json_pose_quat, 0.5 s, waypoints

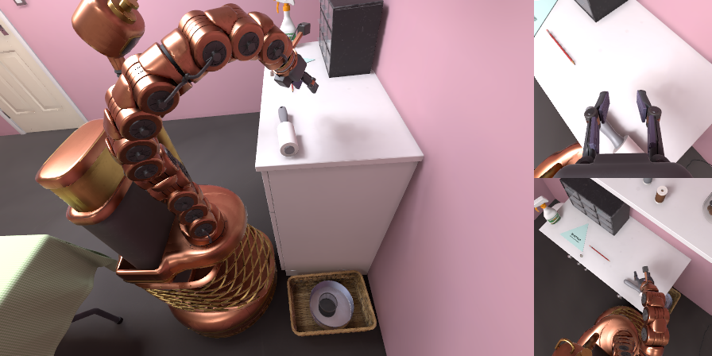R 456 197 975, 41 50 -76, 78 -63 1, 45. Camera 409 -482 1323, -12 67 -73, 99 3 -13
{"arm": {"position": [0.456, 0.197, 0.975], "rotation": [0.146, -0.846, -0.405, -0.314], "gripper": 0.045}}

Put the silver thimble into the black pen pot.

{"arm": {"position": [0.387, 0.378, 0.969], "rotation": [0.196, -0.774, -0.527, -0.290]}}
